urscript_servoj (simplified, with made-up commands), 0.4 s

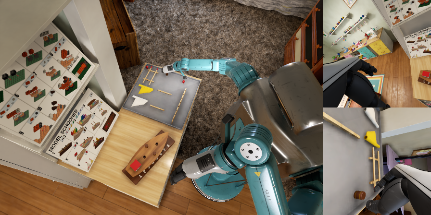R joints -27 42 30 70 35 -21 -25, 222 -746 59, -10 -56 -82, 98 -19 0, 14, tips 15 26 124, 15 67 125, 6 44 74. L joints 121 16 -61 84 77 -115 63, 448 71 670, 0 0 -100, -100 0 0, 96, tips 15 12 123, 21 -106 124, 4 -106 125. Torso joints 402. Base. Camera 568 146 1273, -15 -44 -88, -95 33 0
right: servoj([-0.4727, 0.7291, 0.5313, 1.2180, 0.6067, -0.3658, -0.4395])
right: rq_move(218)
right: set_thumb([0.015, 0.026, 0.124])
right: set_index([0.015, 0.067, 0.125])
right: set_middle([0.006, 0.044, 0.074])
left: servoj([2.1145, 0.2823, -1.0615, 1.4724, 1.3512, -2.0088, 1.1022])
left: rq_move(0)
left: set_thumb([0.015, 0.012, 0.123])
left: set_index([0.021, -0.106, 0.124])
left: set_middle([0.004, -0.106, 0.125])
set_torso([0.402])
set_base([0.000, 0.000, 0.0000])

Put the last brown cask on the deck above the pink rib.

right: servoj([-0.4530, 0.7102, 0.5222, 1.1911, 0.5872, -0.3476, -0.4417])
